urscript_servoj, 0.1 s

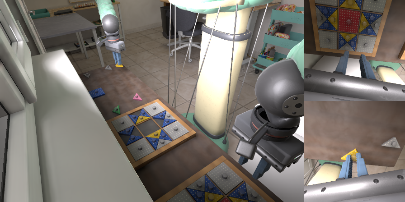R joints 51 55 -96 130 47 -77 55, 437 -195 79, 0 0 -100, 44 -90 0, 12. L joints -16 108 -42 122 69 -32 39, 361 629 131, 0 0 -100, 0 -100 0, 28. Torso joints 853. Base. Camera 636 751 502, -30 -74 -60, -90 42 -7
servoj([0.8852, 0.9667, -1.6699, 2.2695, 0.8270, -1.3434, 0.9527]) # right
rq_move(226) # right
servoj([-0.2750, 1.8771, -0.7280, 2.1369, 1.2080, -0.5640, 0.6881]) # left
rq_move(189) # left
set_torso([0.853])
set_base([0.000, 0.000, 0.0000])

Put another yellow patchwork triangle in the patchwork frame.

servoj([0.8979, 0.8320, -1.6569, 2.2399, 0.8437, -1.4162, 1.0172]) # right
rq_move(254) # right
servoj([-0.2745, 1.8772, -0.7293, 2.1383, 1.2040, -0.5635, 0.6918]) # left
set_base([0.000, 0.000, -0.0002])
